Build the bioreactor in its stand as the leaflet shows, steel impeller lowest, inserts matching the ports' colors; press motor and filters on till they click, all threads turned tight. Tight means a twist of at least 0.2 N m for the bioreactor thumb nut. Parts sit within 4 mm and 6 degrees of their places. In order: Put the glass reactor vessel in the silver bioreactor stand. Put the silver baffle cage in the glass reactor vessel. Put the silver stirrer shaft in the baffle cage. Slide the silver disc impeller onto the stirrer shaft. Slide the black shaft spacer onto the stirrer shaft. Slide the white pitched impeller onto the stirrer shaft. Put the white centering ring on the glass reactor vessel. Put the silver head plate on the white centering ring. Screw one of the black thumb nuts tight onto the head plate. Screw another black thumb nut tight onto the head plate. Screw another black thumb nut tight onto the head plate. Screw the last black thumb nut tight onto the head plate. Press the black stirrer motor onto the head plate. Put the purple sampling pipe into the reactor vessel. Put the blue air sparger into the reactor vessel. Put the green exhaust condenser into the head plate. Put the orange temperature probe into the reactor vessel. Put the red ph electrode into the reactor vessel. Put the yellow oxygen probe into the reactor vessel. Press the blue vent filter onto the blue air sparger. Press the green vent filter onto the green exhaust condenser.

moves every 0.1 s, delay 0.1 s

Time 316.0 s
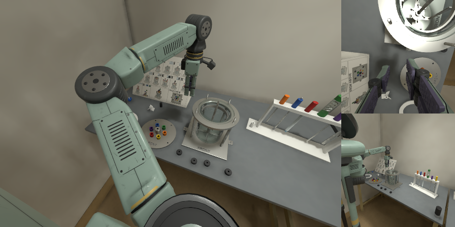C544 R522585378500600499476499403030e460546316 E522545

R465522530501496500500
R464523531501496500500
R465523531501496500500
R466524531500495500500
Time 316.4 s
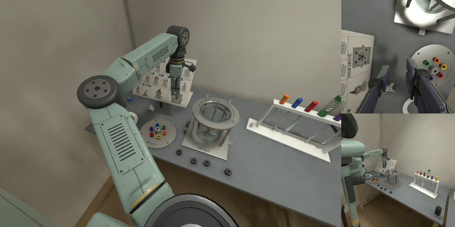C544 R506595391500600499483500402030e458552317 E522545

R466525530500495501500
R466527530501495501500
R469528528501496500500
R474528524501496500500
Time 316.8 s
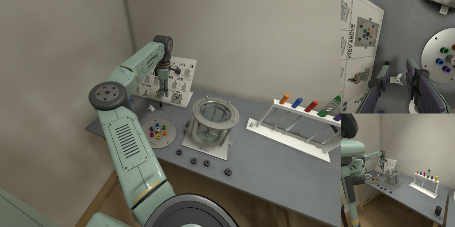C544 R491606404500600499490499401030e460558321 E522545

R482526518502497501500
R490521510501498501500
R497514504
hold
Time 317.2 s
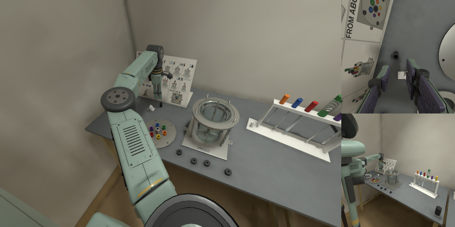C544 R482617412500600499494499400030e464565324 E522545

R501502500
R500500500
hold
hold
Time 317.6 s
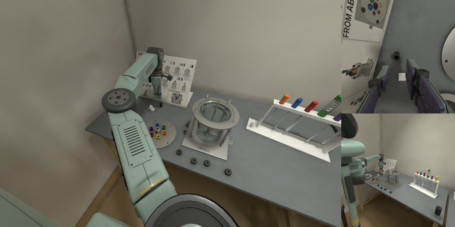C544 R482619412500600499495499400030e464565325 E522545

R502503501
R504508501
R506516502501500500500
R506522502
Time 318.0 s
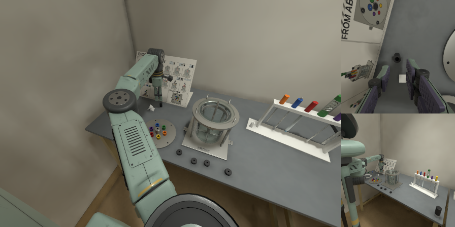C544 R483621413500600500495500400030e464566325 E522545

R504523501
R502519501
R501515500
R501510500
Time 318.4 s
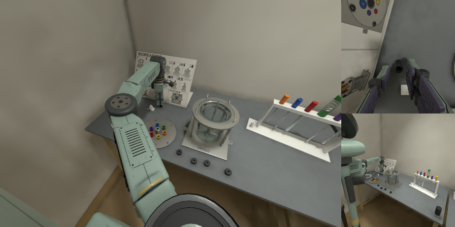C544 R484630413500600500495500400030e463571325 E522545

R500505500
R500501500500499500500
hold
R500500500500500500470
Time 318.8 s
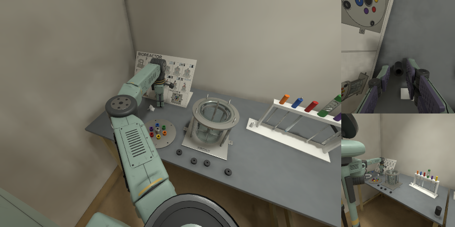C544 R485632413500600500495500400030e463572325 E522545

hold
hold
hold
hold
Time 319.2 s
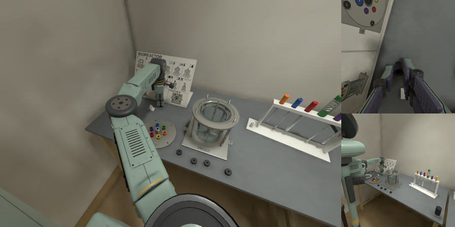C544 R485632413500600500495500400017e463572325 E522545

hold
hold
hold
hold
